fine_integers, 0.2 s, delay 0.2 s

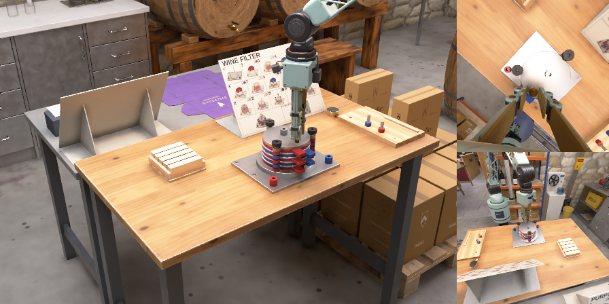R 688 322 140, 0 0 -100, 58 -82 0, 31. Camera -432 1356 899, 72 -49 -48, -57 -82 -2
68802,32194,13955,29911,9469,-18,3140

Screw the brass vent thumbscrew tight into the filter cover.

68801,32203,13983,29059,11826,-12,3828
